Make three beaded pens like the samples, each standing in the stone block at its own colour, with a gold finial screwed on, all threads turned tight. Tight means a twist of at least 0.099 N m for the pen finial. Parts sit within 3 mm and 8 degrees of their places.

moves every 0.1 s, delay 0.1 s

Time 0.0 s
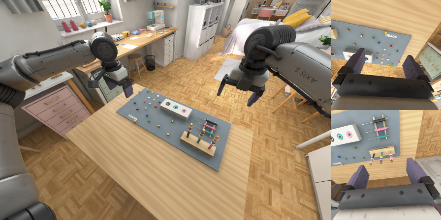C549 R563570330500600500585500448094e580538251 L449580351500600500415500552094e380547310

hold
R500498500 L500498500
R500492500e500492500 L500492500e500492500
R500484500e500484500 L500484500e500484500
R500478501e500479500 L500478501e500479500
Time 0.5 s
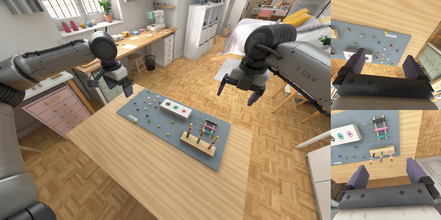C549 R563567330500600500585500448094e580536251 L449577350500600500415500552094e380544310

R500474500e499477500 L500474501e501477500
R500475500e498477500 L500474500e501477500
R500479500e499479500 L500478499e500479500
R500481500e500480500 L500481500e500481500
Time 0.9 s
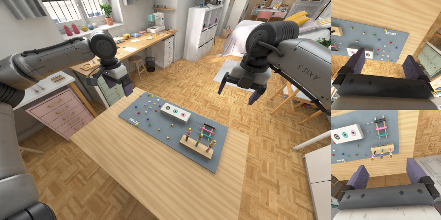C549 R565566326500600500585500447094e580535247 L451575347500600500415500553094e381543307

R500480500e500480500 L500481500e500480500
R500480500e500480500 L500481500e500480500
R500481500e501481500 L500481500e500481500
R500481500e501481500 L500481500e500481500
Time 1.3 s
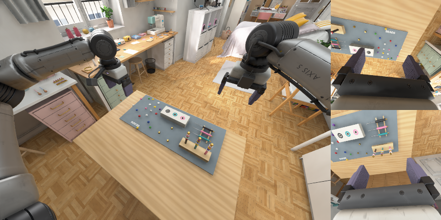C548 R565563326500600500585500447094e581532247 L451573348500600500415500553094e382541308

R500484500e502481500 L500484500e499481500
R500491500e503486500 L500490500e499485500
hold
hold
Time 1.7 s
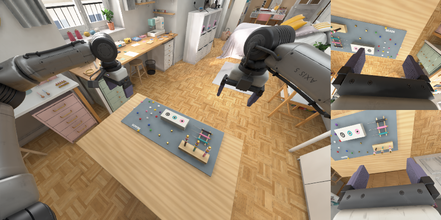C549 R563571326500600500585500447094e579539247 L449580348500600500415500553094e379547307

hold
R500498500
hold
B500501497
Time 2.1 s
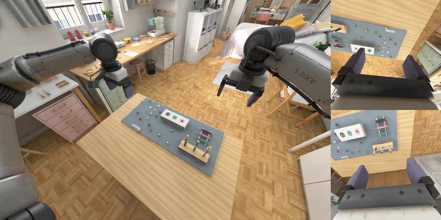C549 R563571326500600500585500447094e579539247 L449581348500600500415500553094e379548307

B500505488
B500511475
B500517461
B499521449
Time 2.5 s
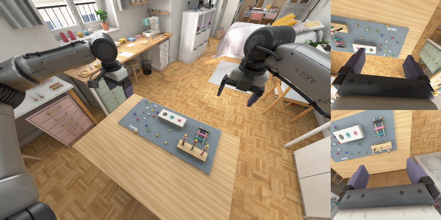C549 R565571324500600500583500444094e579539245 L452581350500600500417500555094e381548312

B498526439
B497529432
B495531428
B493531427
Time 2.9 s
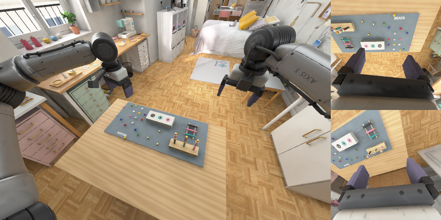C549 R565576323500600500582500443094e578544244 L453586351500600500418500557094e381553314

B492530428
B491527433
B491523440
B492519450
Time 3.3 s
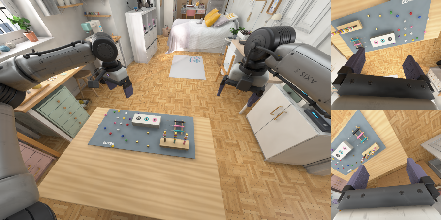C549 R567567321500600500583500444094e580535242 L454577347500600500417500556094e383544310

B493514462
B495508476
B498503489
hold
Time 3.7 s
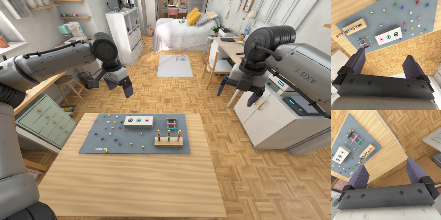C549 R564574328500600500585500447094e580542249 L450584350500600500415500553094e380551310

hold
hold
hold
hold
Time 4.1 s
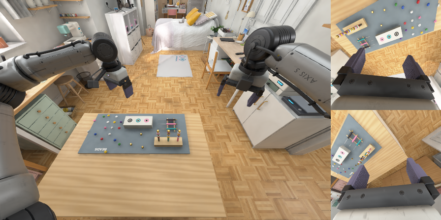C549 R564574328500600500585500447094e580542250 L450584350500600500415500552094e380551309

hold
L501501501500501500500
L504503505500502500500
L509505510501505500500
L515508516501508500500
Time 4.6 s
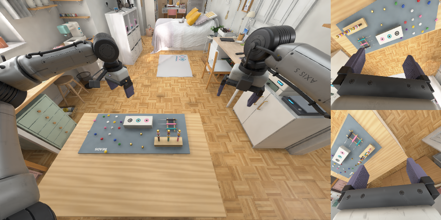C549 R564574328500600500585500447094e580542250 L452585352500600501417500556094e382550311

L520513520501511500500e521501514
L525518524501513500500e525505517
L530523527502515499500e530507519
L535529528502517499500e534510520
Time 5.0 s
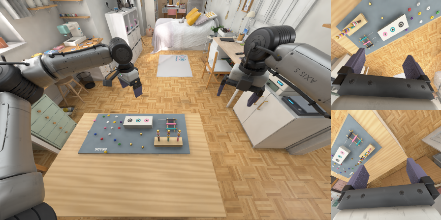C549 R564574328500600500585500447094e580542250 L462592362500600502429499571094e393552318

L538536527502519499500e538516521
L541542525501521499500e541520520
L542547523501522499500e540525517
L542552519501522498500e542529516
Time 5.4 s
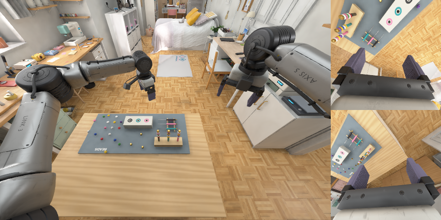C549 R564574328500600500585500447094e580542250 L480610373502600503454499589094e411560327

L540555514501521498500e537532511
L537556508501519498500e536535509
L534554504501518498500e532535506
L529550501500516497500e527532502
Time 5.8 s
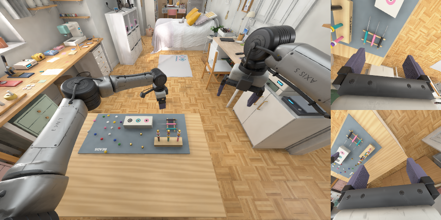C549 R564574328500600500585500447094e580542250 L496634377505600502482499598094e427575331

L524545499500513498500e522529499
L518538497500511498500
L513528496500508499500
L507516498500504499500
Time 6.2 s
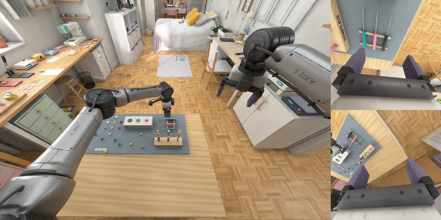C549 R564575328500600500585500447094e580543250 L504651376508600500499500600094e435586330

L503506500500502499500
hold
L500500500
hold
L500500500500500500482
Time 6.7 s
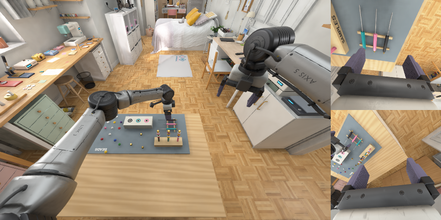C549 R564575328500600500585500447094e580542250 L505653376509600500501500600094e436587330

L500505500
L500513500500500500460
L500522499500500500460
L500528499500500500460
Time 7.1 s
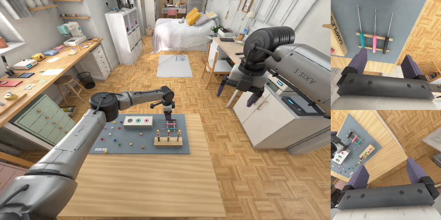C549 R564575328500600500585500447094e580542249 L505658376509600500501500600076e437590330

L500527500500500500460
L500522500500500500461
L500513500
L500505500
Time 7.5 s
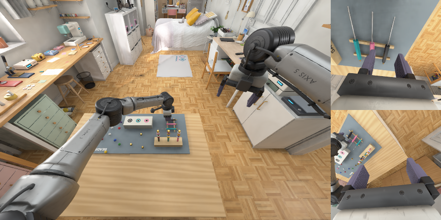C549 R564575328500600500585500447094e580542250 L505667376509600499501500600040e439596329

hold
hold
L500500500
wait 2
L500507501501499500500
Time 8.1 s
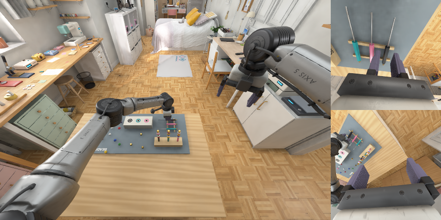C549 R564575328500600500585500447094e580542250 L505668376509600500501500600028e439596329

L500515501
L501518500
L500517500
L500510501
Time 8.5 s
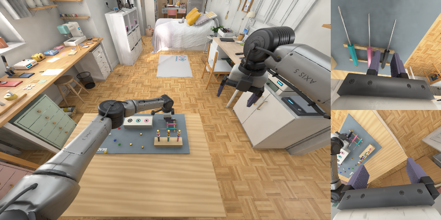C549 R564575328500600500585500447094e580542250 L505674376509600500500500600028e442600328

hold
L500501500
L500501500500500500471
hold
hold
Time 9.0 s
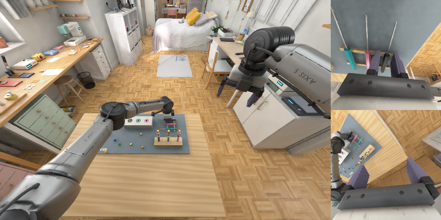C549 R564575328500600500585500447094e580543250 L505675376509600500500500600028e442600327

hold
hold
hold
hold
